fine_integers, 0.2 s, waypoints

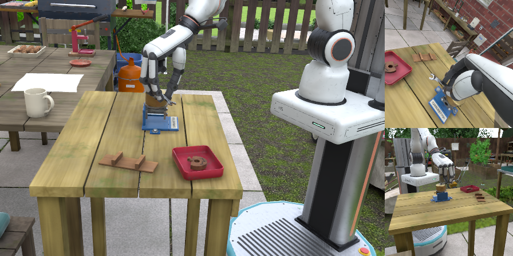R 613 -117 119, 5 5 -100, 99 -10 4, 7, tips 22 51 177, 34 80 178, 9 79 178, -14 61 80, -31 60 72. Base. Camera 1139 784 477, -53 -75 -40, -83 55 6
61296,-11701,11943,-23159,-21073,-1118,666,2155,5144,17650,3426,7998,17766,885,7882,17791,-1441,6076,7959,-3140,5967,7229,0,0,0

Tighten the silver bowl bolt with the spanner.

61641,-11787,11976,-23713,-20468,-1114,0,2222,6046,17409,3325,7535,17607,809,7463,17618,-1491,6060,7894,-3051,5897,7203,-2,-4,-2
